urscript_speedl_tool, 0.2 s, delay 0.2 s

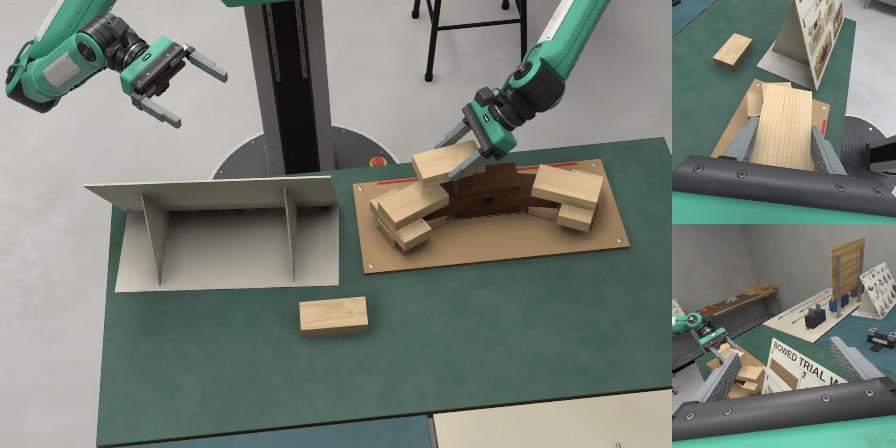R -289 1146 1169, 81 15 -57, -58 3 -81, 110. L 135 1353 1194, -73 65 -22, -28 0 96, 59. Base. Camera 1516, -4 79 61, 100 5 0

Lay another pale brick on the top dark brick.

speedl(in_tool([0.000, 0.000, 0.000, 0.00, 0.00, 0.00]), a=5) # right
rq_move(0) # right
speedl(in_tool([-0.003, 0.001, 0.001, 0.01, 0.01, -0.03]), a=5) # left
rq_move(143) # left
set_base([0.000, 0.000, 0.00])
